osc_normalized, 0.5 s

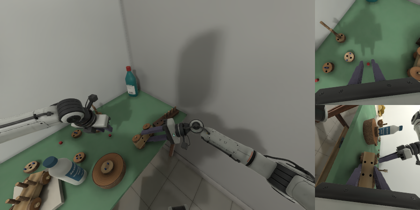R 450 24 763, 13 92 -37, 26 33 91, 43. L 498 230 781, 36 -3 -93, -8 -100 0, 31. Base. Head -6 43. Camera 152 -8 1260, 73 -7 -68, -10 -100 0

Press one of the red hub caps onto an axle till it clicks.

[0.000, 0.000, 0.000, 0.000, 0.000, 0.000, 0.49, -0.006, -0.003, -0.223, 0.000, 0.000, 0.000, 0.52, 0.000, 0.000, 0.000, 0.000, 0.000]
